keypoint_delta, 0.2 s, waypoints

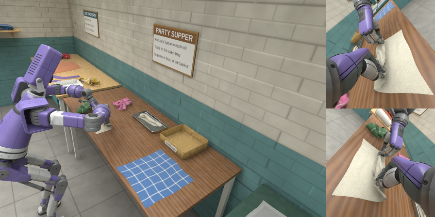R -406 895 1386, 15 98 8, -38 -2 92, 0, tips 15 41 125, 22 51 126, 4 46 125, -12 47 122. L -496 904 1506, 10 99 9, -84 4 53, 0, tips 11 -40 124, 21 -49 125, 4 -51 126, -13 -47 122. Base. Camera 937, 3 46 89, 100 -7 0

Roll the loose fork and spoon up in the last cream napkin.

R502502498502500495498500503t501494498i499513501m500515501r499516501 L497502501492500507510499496t504510500i501486501m500485500r499482501 B500500500
